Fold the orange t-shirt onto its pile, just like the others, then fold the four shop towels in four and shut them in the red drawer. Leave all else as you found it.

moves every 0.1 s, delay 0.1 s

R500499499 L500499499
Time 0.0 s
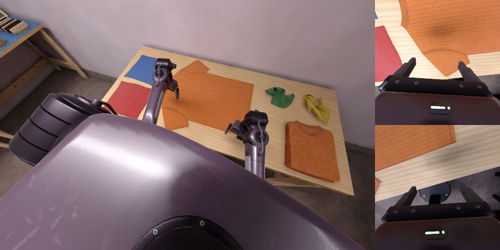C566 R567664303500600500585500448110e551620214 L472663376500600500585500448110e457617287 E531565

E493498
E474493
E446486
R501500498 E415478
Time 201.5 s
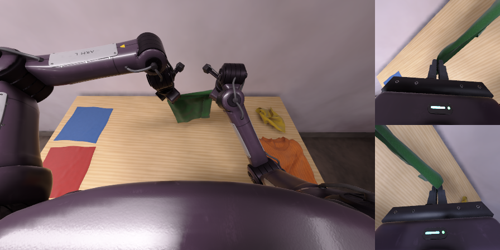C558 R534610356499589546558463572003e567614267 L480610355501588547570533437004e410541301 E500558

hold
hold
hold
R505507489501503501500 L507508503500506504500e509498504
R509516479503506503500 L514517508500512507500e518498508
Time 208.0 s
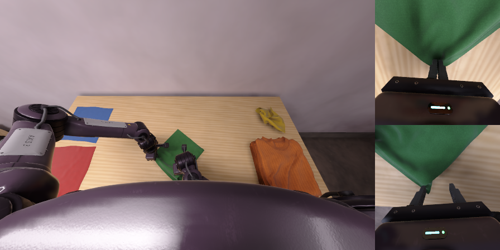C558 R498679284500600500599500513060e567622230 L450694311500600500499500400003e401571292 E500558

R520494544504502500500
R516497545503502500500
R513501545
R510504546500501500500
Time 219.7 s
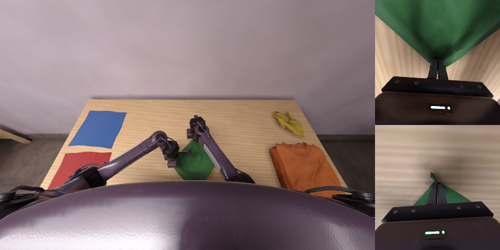C558 R513694338500600503600500505003e546620254 L480692301500600502497502400003e416613260 E500558

R506464502510508501500 L497470514509509502500
R507466503510509502500 L496469516509509502500
R507468504509510503500 L496468519509509502500e495490516
R507469504509511503500 L496468520509509503500e492484524
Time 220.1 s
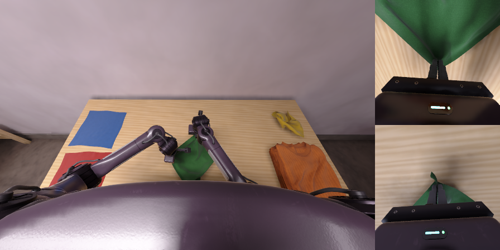C558 R516679340499598519600502493003e553622247 L478679308500599515484515402003e412610263 E500558

R507468504509511503500 L497468520509509503500e491480526
R507468503509510503500 L496468519509510503500e489475526
R507467503508510503500 L496468518509510503500e488473526
R507467503508511503500 L496467519509509503500e489473523
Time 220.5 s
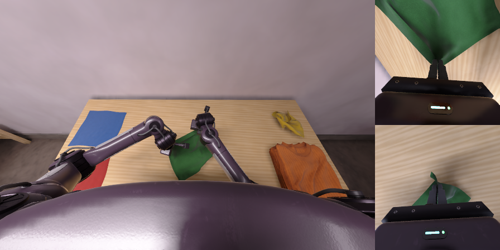C558 R519665341499595533597509478003e559622243 L477665317499596529470528409003e407601273 E500558

R507468504509511503500 L497467520509509503500e490473520
R506469505508510504500 L498468521508509503500e493473520
R505470506507509505500 L498470522508509504500e496472520
R504471507507509506500 L499471523507508505500e499472521
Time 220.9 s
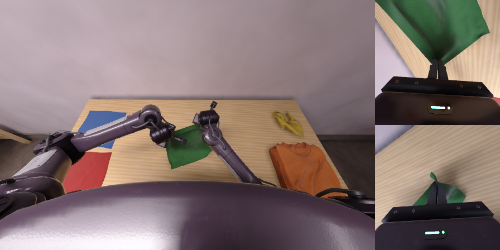C558 R521653343500590543593516466003e567621246 L475653325500591541458537417003e403590282 E500558

R504471507507509506500 L500470524507508505500e501471520
R503471506506509506500 L500470524508508505500e500469517
R503470506506509505500 L500470523508508505500e499466515
R503470506507509505500 L500470524507507505500e500464515
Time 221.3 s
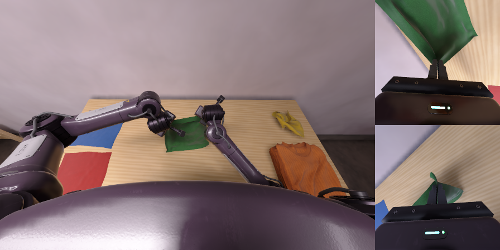C558 R523639347499585553584529455003e571620249 L475638337499585552443543430003e402576290 E500558

R503470507507509506500 L500470524507507505500e500465512
R503470507507509506500 L500470523508508505500e498465508
R503473506506509505500 L500472521507508505500e498467506
R503483503504506503500 L500482512504505503500e498480503
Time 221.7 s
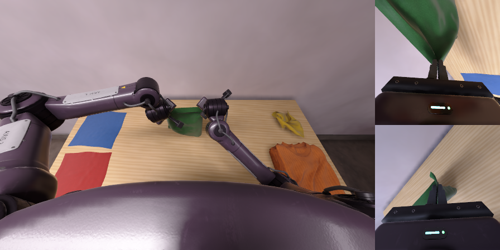C558 R524626350500579562574541447003e577616256 L475626348500579562432545442003e402561295 E500558

R501493500 L500493504e500495500
hold
hold
L500499498
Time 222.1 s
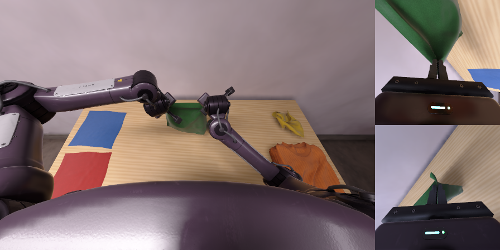C558 R524622351501577564570545445003e580614260 L475621351501577564429545447003e401556296 E500558

hold
hold
hold
hold
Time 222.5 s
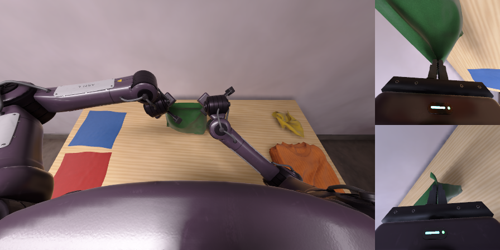C558 R525622351501577564570545445003e580614260 L475621351501577564429545447003e401556296 E500558

hold
hold
hold
hold
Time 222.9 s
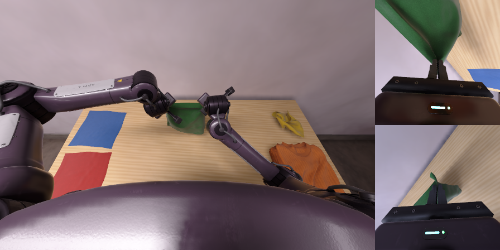C558 R525622351501577564571545445003e580614259 L475621351501577564429545447003e401556296 E500558

hold
hold
hold
hold
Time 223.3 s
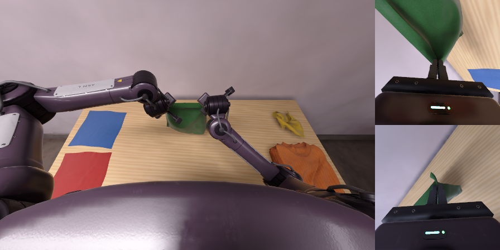C558 R525622351501577564571545445003e580614259 L475621351501577564429545447003e401556296 E500558

hold
hold
hold
hold
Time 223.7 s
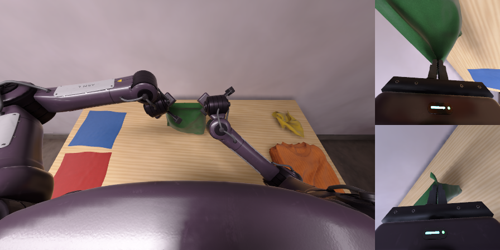C558 R525622351501577564571545445003e580614259 L475621351501577564429545447003e401556296 E500558

hold
hold
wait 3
R500510502499500500500 L500511502
R501521506498500500500 L500522506499500500500
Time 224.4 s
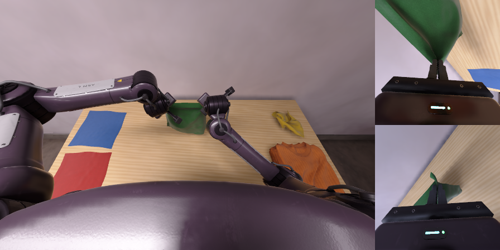C558 R525622351501577564571545445003e580614260 L475621352501576564429546447003e401556296 E500558

R500527507498500501500 L499526507498500500500
R500526505498500500500 L500525505498500500500
R500523496498501500500 L500523496498500500500
R501520487498500500500 L500521487498500500500
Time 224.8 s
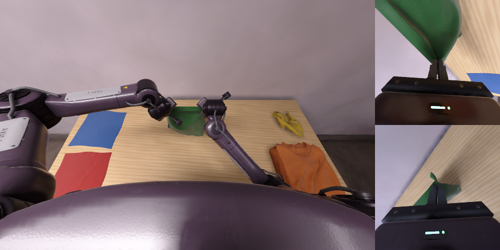C559 R525634354501579561571543444003e571619253 L475633354501579562429544445003e402560295 E500558

R502519481498500500500 L501520481498500500500
R502518478 L501519479498500500500
R501518478498500500500 L500518479498499500500e501506499
R500518478 L500518478498499500500
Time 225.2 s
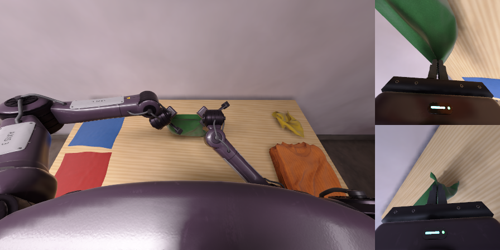C558 R525641348501581559570542443003e572620246 L475641348501580560429542444003e401565294 E500558

R500518479498501500500 L500518478498500500500
R500517478498501500500 L500518478498500500500
R500517478498500500500 L500517478498500500500
R501517477498500500500 L500517478498500501500
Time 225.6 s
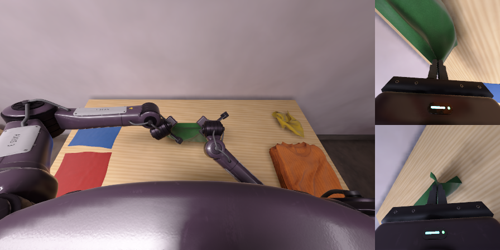C558 R524650337501583556570540441003e575620239 L475650338501582557429541442003e401568293 E500558

R501517477498500500500 L500516478498500500500
R501517478498500500500 L500517477498500500500
R500517478498500500500 L499517477498500500500
R500516477498500500500 L500516478498500500500
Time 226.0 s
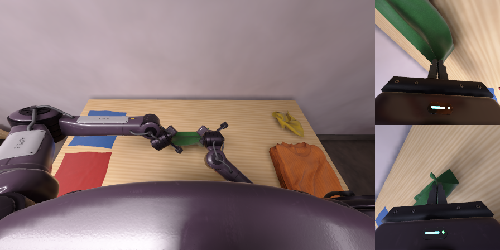C558 R524658328500584554570538440003e577620231 L475658328500584554429538441003e400572291 E500558

R501516477498501500500e507497489 L500516478498500500500e502505499
R501516477498501500500 L500516477498500500500e503505499
R501516477498500500500 L500516477498500500500e502506498
R500515479498500500500 L500515479498500500500e502505499
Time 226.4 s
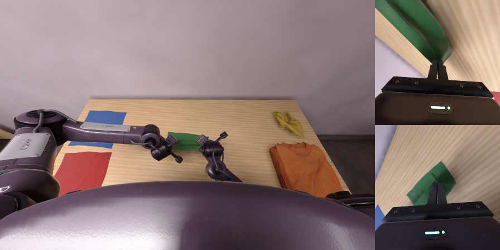C558 R524665318500586551570536439003e579619225 L474665319501586551429537440003e401574290 E500558

R500509486 L500509486
hold
hold
L500500500
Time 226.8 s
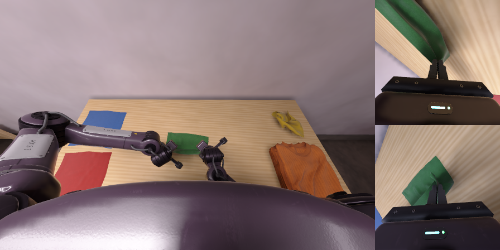C558 R524669314500587550570535438003e580618221 L474668314501586550429536439003e401576290 E500558

hold
hold
hold
R500503504498501500500 L500502508498501501500
R499506509496502501500 L499505518496502502500
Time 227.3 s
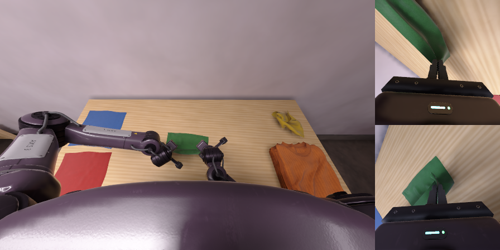C558 R524669314500587550570535438003e580618221 L474669314501586550429536439003e401576290 E500558

R499508511495503501500 L499507522496502501500
R499508510496503501500 L499507521496502501500
R499507509496503501500 L499506521496502501500
R500507509496503501500 L499506520496503502500
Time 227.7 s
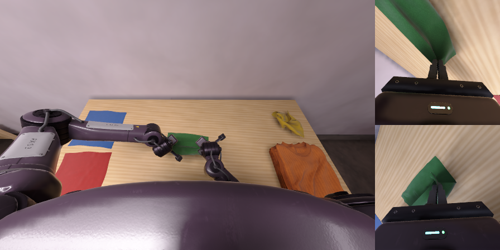C558 R524672318501590544567532434003e574620223 L474672323501589545426531440003e403575292 E500558

R500509511495503501500 L499508518495503502500
R500511512494502501500 L499511517494502501500
R500512514493502501500 L500513517493502501500
R500513514493502501500 L499514516493502501500
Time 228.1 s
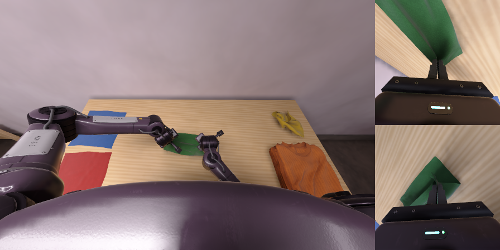C558 R523676324501593537564528429003e565622226 L474676332500593538423524441003e407575294 E500558

R500514514493503501500 L499514516493502501500
R500513514493503501500 L500514515493502501500
R500514513492501500500 L500515514492501500500
R501517512492500500500 L500517512492500500500
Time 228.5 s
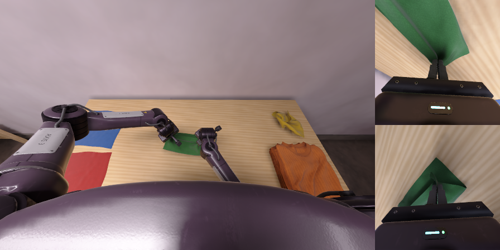C558 R523682329500596528561522424003e556623233 L474681338500596528421518441003e413577297 E500558

R501518512493501500500 L500518512493500500500
R500516510493500500500 L500516511493500500500
R500509506 L500509506
R500502501499500500500
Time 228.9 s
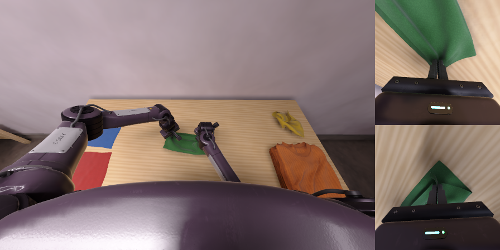C558 R523691336500599515561512422003e549622242 L474690345501599515421510440003e422580298 E500558

hold
hold
R501499499
hold
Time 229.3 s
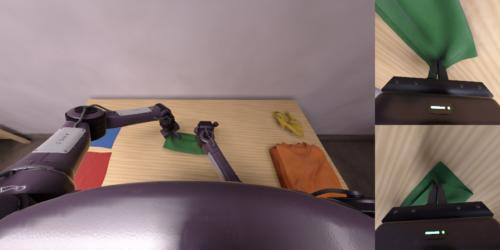C558 R523691336500599514561511422003e548622244 L474691345501599514421509440003e423580299 E500558

L500499501
R500499499 L500499501
hold
hold
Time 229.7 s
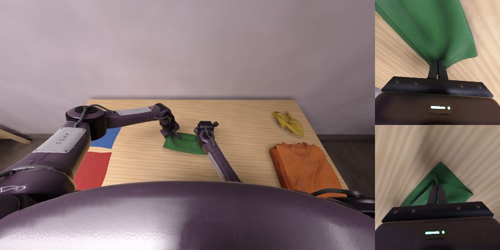C558 R523691336500599514561511422003e548622243 L474691346501599514421509440003e423580299 E500558

hold
hold
R501504501496500500500 L499504500496500501500
R501508501493500500500 L499508500493500501500
R501509502492500500500 L500510501492500500500
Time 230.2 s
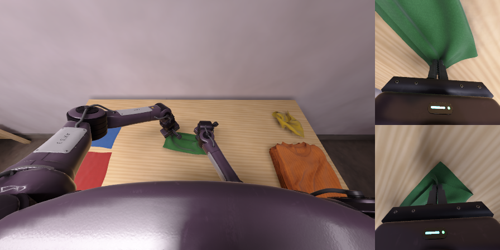C558 R523692337500599512561509421003e548622245 L474692346500599512421508439003e425581299 E500558

R501509501492500500523 L500509500492500500522
R502506500495500500500 L498505498495500500500
R503503498497500500500 L497502497497500500500
R504500498 L495501497
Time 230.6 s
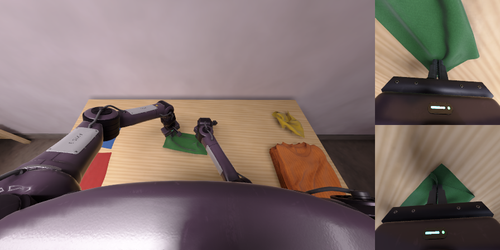C559 R523696337500600501561501421003e545620251 L474696346501600502421501439003e432583299 E500558

R504499498500500499536 L495500497500500501540
R504499499 L496499498500500500534
R504499499500500500500 L497499499500500500500
R505499499 L496499498
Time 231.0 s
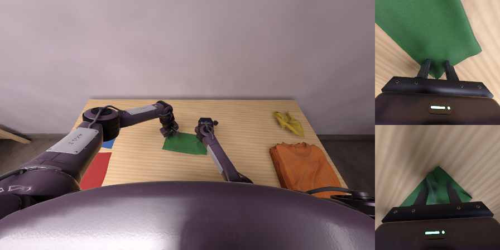C558 R525696337501600500561500421050e546620252 L472696346500600500421500439045e432583299 E500558

R505500498 L496499497
R505499498 L496498498
R504499498 L497498498
R504499499 L497498498
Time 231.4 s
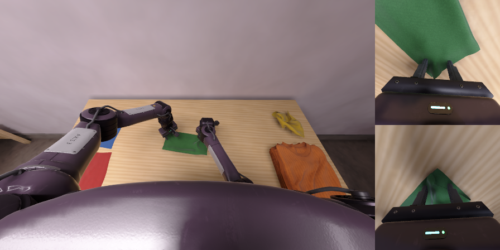C558 R527696337500600500561500421050e546620251 L470696345500600500421500439050e430583299 E500558

R504497500 L497497498
R504492499 L496492498
R505486498 L496486498e493490503
R505480497 L495480497
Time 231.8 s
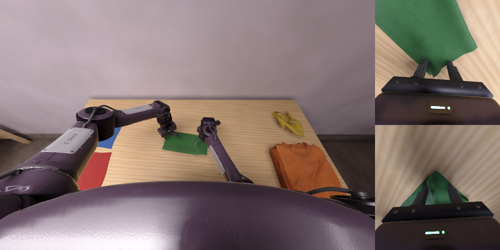C559 R528695337500600500561500421050e547621250 L468695345500600500421500439050e428582299 E500558

R507476496 L493475497501499500500
R512476495502496500500 L488476496502495500500
R518479493503490499500 L483479495503491499500
R523482491504486499500 L478482493504487499500
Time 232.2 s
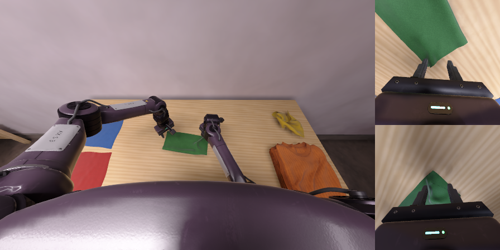C559 R532685335500600501563501422050e551622247 L465685344500600502423501436050e419576299 E500558

R525483490506485499500 L475483493506484498500
R526484490506484498500 L474484493506483498500
R526485490506483498500 L474484493506483498500
R527485490506483499500 L474484493506484499500
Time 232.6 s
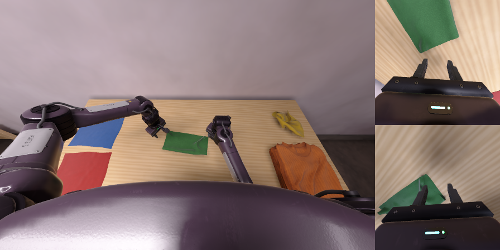C558 R541679332501600508577504436050e557623237 L456679342501600509437508423050e403573292 E500558

R525486490505485499500 L476486493505485499500
R516491494503491499500 L486491495503490499500
L496497498
R501500500
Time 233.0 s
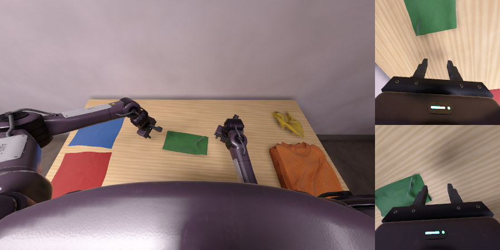C558 R552673329500599517590507457050e557623229 L445672340500599517456516411050e393570285 E500558

R501500500500500500500 L501500500
hold
hold
hold
